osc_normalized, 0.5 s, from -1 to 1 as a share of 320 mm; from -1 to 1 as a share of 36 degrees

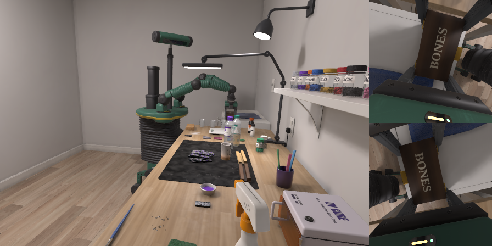R 619 9 63, -3 17 -99, 99 15 0, 72. L 601 128 62, 1 -9 -100, -99 -15 0, 72. Base. Camera 865 -1958 407, -32 93 -20, 94 33 2

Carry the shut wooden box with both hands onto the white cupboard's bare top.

[0.000, -0.004, 0.005, 0.010, -0.005, 0.003, -0.68, 0.000, 0.002, 0.003, 0.000, 0.000, 0.000, -0.67, 0.000, 0.000, 0.000]
